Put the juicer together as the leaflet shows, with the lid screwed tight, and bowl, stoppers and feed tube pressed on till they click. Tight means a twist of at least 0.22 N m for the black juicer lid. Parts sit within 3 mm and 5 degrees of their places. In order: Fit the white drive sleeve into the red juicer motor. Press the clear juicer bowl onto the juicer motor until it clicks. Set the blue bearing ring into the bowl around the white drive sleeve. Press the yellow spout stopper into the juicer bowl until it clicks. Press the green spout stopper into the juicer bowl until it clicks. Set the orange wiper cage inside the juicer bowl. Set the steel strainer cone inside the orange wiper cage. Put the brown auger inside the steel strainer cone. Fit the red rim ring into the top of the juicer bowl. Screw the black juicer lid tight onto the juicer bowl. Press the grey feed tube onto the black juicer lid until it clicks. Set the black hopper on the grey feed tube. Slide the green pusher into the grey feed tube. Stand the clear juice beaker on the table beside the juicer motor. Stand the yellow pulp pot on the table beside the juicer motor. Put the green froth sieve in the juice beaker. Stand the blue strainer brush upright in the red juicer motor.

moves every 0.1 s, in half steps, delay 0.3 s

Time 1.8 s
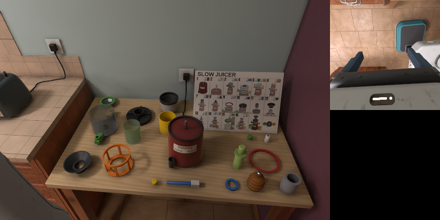C539 R349616336500600500600500497110e428530296

hold
B500500496
B500500485
B500500468
R502500501 B500500449
R502500504 B499500433
B499500418
B499500407
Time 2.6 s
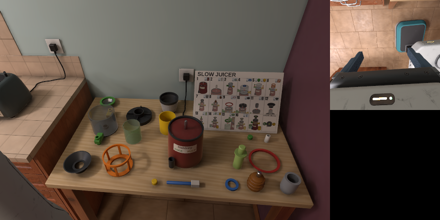C539 R351616338500600500600500495110e428530296

R502500501 B499500398
B499501396
B498501395
B499499401
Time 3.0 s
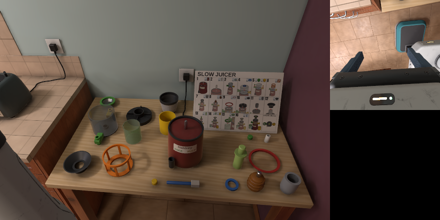C539 R362616352500600500598500480110e433530299

B499500411
B499501424
B501498444
R503500500 B502498463
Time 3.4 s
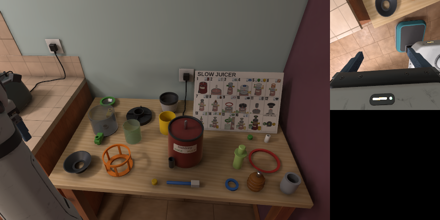C539 R381616368499600500592500460110e438530301

R500500500 B506499479
R492500497 B517498488
B529498494
R505502506 B538500500
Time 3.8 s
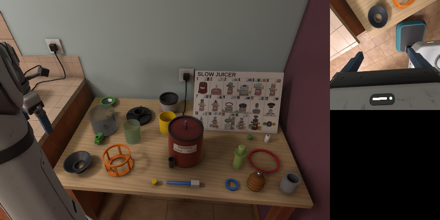C539 R394616375499600500586501449110e442530301

B542500502
B540500502
R501498498 B533500503
B523501503
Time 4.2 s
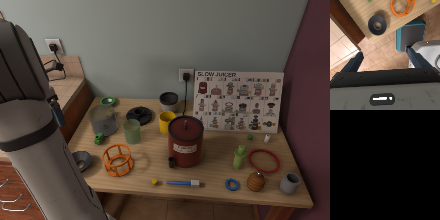C539 R401616385499600500585501447110e448530310

hold
hold
hold
hold
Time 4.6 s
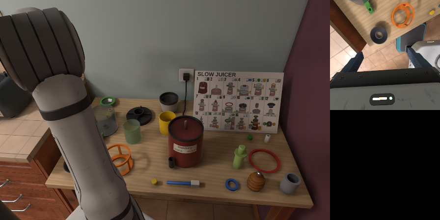C539 R408616397499600500585500447110e456530322

R503500502 B500500500
R513492502
R532488504501498498500
R566496511504496498500
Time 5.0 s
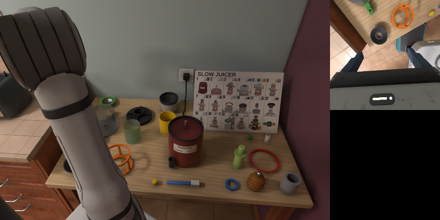C539 R408616397499600500585500447110e456530323

R597508516504494498460
R617518519504492498460
R623526521505492496460
R623530521505492496460
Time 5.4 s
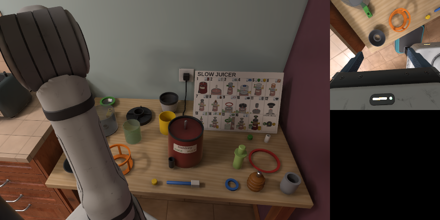C539 R416615398500600501586500448110e458529320

R626532520505492496460
R626534520506492495463
R625534522506492495500
R623534521505492496500
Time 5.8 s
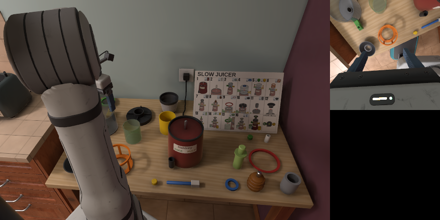C539 R438619402501600504588501452089e464528317

R625534522505492496500
R626534520506492495500
R625534522506492495500
R623534521507492498500
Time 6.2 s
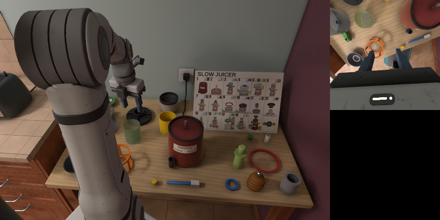C539 R467627407503600509591501458048e467528318

R625534522507494498500
R626534520505494496500
R625534522505492496500
R624534523505492496500
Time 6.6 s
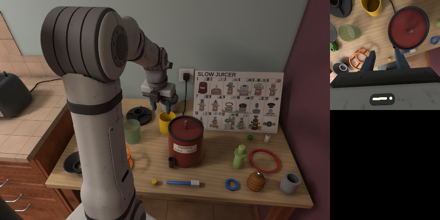C539 R493634411504599513593501464047e472530325

R625534522507492498500
R625534522508492496500
R625534522508492496500
R625534522505492496500
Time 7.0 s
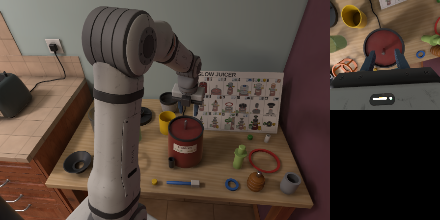C539 R520641415505598517595501469047e482534335

R625534522505492496500
R622534522507494498500
R622534522507494498500
R625534522507492498500
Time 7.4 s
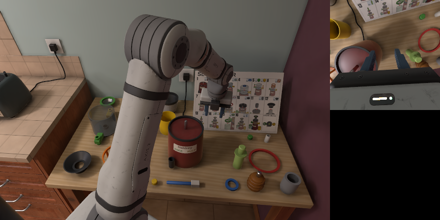C539 R543648419505597522597501474047e497541344

R625536522507492498500
R621538521507492498500
R619542520507492498500
R613550521506494499500
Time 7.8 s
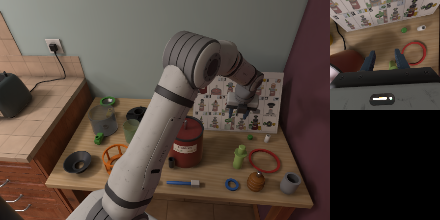C539 R572656424505596526598500480047e513552351

R607558519506494499500
R589562518506494499500
R572566513504496498500
R552572510504498498500
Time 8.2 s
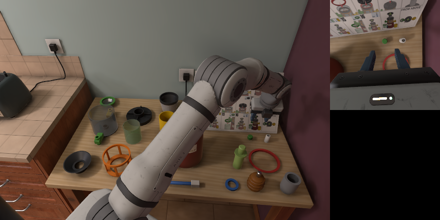C539 R597664427504595530599500485047e530569356

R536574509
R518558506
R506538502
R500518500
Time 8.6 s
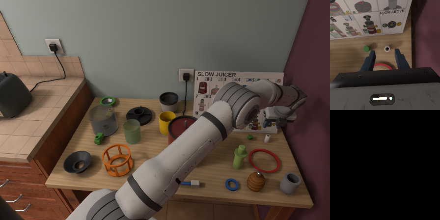C539 R613676430503594533599500489047e542589360

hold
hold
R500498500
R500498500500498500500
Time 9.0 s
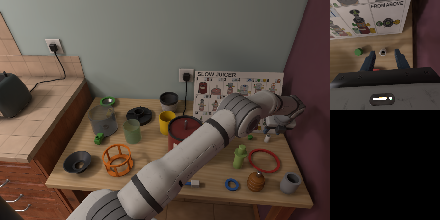C539 R616688431504594534599500489047e545597361

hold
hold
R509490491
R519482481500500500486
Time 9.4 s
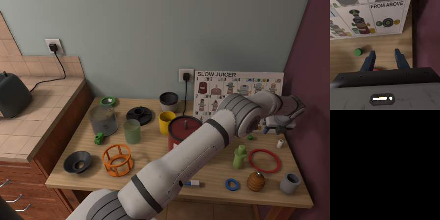C539 R616688431504594534599500489047e545597361

R532478466
R539486459
R534510470
R521534485
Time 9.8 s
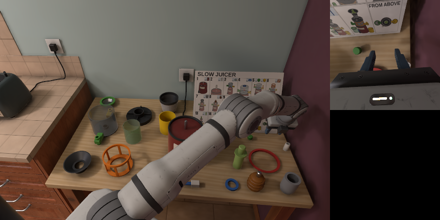C539 R618686429503594534599500490047e545597360

R508550496
R504552498
R501546498
R500532500
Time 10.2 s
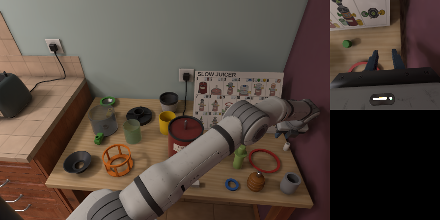C539 R625688423503594534599500490033e549601357

R500516500
hold
hold
R500500500502500501483
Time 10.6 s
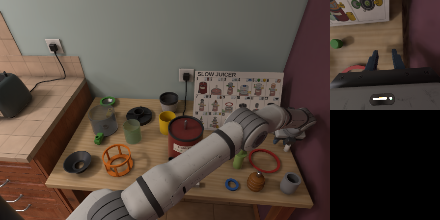C539 R625697423503594534599500490033e550607357

hold
R498500499500500500500
hold
hold
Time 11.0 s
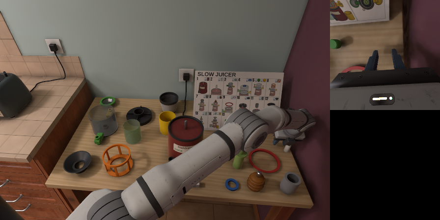C539 R625698423503594534599500490033e550608357

hold
hold
R500498500
hold
hold
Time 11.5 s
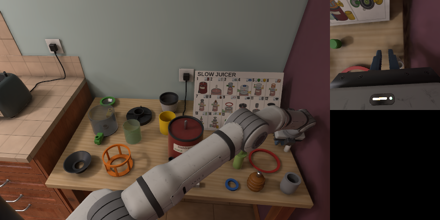C539 R625698423503594534599500490016e550607357

R500500500
R500500500500500500531
hold
hold
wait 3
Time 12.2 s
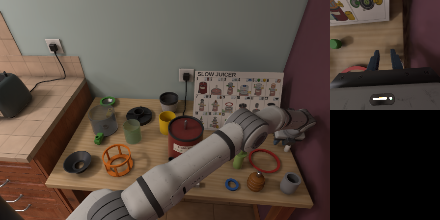C539 R625698423503594534599500490031e550608357

R500498500
R500490500
R500478500
R500460500
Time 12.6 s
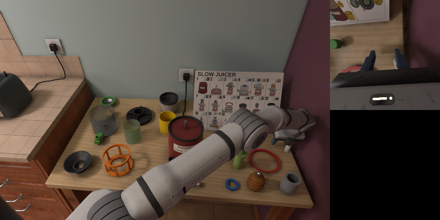C539 R625698423503594534599500490047e550608357

R500450500
R500454500
R498470499
R500486500
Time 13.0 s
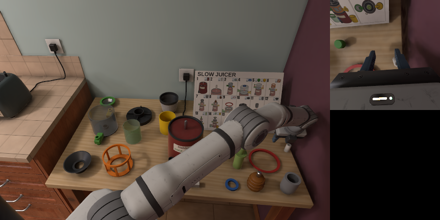C539 R625692423503594534599500490047e550605357

R500496500
hold
hold
R501494498500508500500
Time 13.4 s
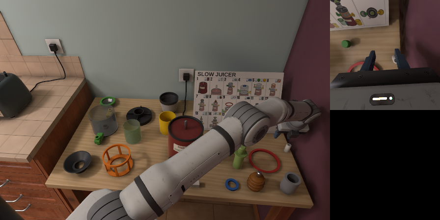C539 R625686423503594534599500490047e549601356

R502492497500520500486
R506490492501540498500
R510490490501558498500
R513490489500572500500
R514494488500576500500
